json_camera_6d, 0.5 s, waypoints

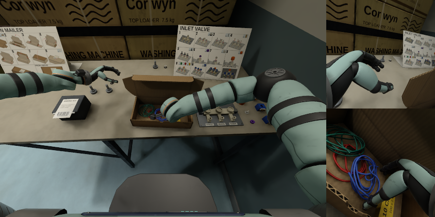R 28 32 624, 0 60 80, 4 -80 60, 80, tips 12 -7 104, 18 85 105, 3 86 105. L -226 -154 579, 86 25 45, 1 86 -50, 41, tips 12 -13 105, 18 -66 106, 3 -67 105. Base. Head 0 49. Camera 1414, 0 -60 -80
{"right": {"position": [0.028, 0.032, 0.624], "rotation": [-0.999, -0.034, 0.027, 0.043, -0.802, 0.595], "gripper": 0.080, "thumb": [0.012, -0.007, 0.104], "index": [0.018, 0.085, 0.105], "middle": [0.003, 0.086, 0.105]}, "left": {"position": [-0.226, -0.154, 0.579], "rotation": [0.517, -0.437, -0.736, 0.013, 0.864, -0.504], "gripper": 0.041, "thumb": [0.012, -0.013, 0.105], "index": [0.018, -0.066, 0.106], "middle": [0.003, -0.067, 0.105]}, "base": [0.000, 0.000, 0.000], "head": [0.000, 0.852]}

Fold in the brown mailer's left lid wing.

{"right": {"position": [0.029, 0.037, 0.632], "rotation": [-0.999, -0.036, 0.026, 0.044, -0.803, 0.595], "gripper": 0.079, "thumb": [0.012, -0.007, 0.105], "index": [0.018, 0.085, 0.105], "middle": [0.003, 0.086, 0.105]}, "left": {"position": [-0.181, -0.138, 0.609], "rotation": [0.501, -0.531, -0.683, 0.046, 0.805, -0.592], "gripper": 0.041, "thumb": [0.012, -0.012, 0.105], "index": [0.018, -0.066, 0.106], "middle": [0.003, -0.067, 0.105]}, "base": [0.000, 0.000, 0.000], "head": [0.000, 0.852]}
